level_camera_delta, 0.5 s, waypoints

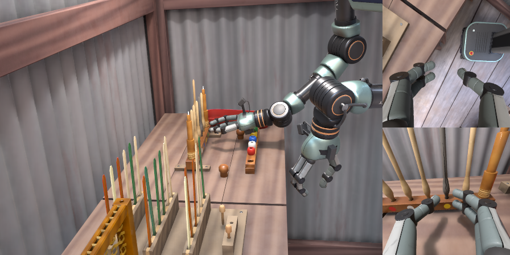R 43 542 1438, -96 21 18, 19 0 98, 22, tips 0 -20 146, 12 20 147, -12 19 147. L 253 506 919, -8 98 21, 94 0 35, 41, tips 0 30 146, 12 -28 147, -12 -28 146. Base. Camera 613, -2 35 94, 100 7 0

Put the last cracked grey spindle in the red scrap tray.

R460502508500500499499t500500500i500500500m500500500 L500500500500500500501t500500500i500500500m500500500 B500500500
